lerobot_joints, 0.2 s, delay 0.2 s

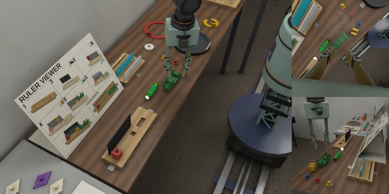R joints -49 37 118 1 25 105, 470 514 923, 1 2 -100, -84 -55 -2, 47. Torso joints 143. Camera 144 1390 1806, 31 -58 -75, -88 -48 1
{"j1.pos": -49.2, "j2.pos": 36.7, "j3.pos": 117.5, "j4.pos": 1.1, "j5.pos": 24.5, "j6.pos": 104.9, "grip.pos": 27, "t1.pos": 142.7}

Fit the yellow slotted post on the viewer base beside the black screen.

{"j1.pos": -43.5, "j2.pos": 35.6, "j3.pos": 125.3, "j4.pos": 0.3, "j5.pos": 19.2, "j6.pos": 109.9, "grip.pos": 27, "t1.pos": 142.6}
